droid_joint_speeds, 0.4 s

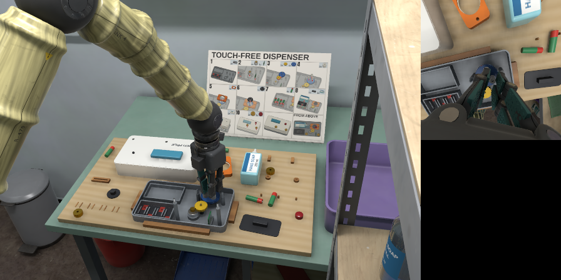R joints 150 26 -30 109 -7 -33 7, 573 -627 94, 1 0 -100, -64 -77 -1, 15. Torso joints 597. Base. Camera -252 -736 866, 80 10 -59, 6 -99 -8

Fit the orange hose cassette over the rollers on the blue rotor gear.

[-0.17, 0.14, 0.32, -0.46, -0.28, -0.32, -0.53, 0.39, 0.000, 0.000, 0.000, 0.000]
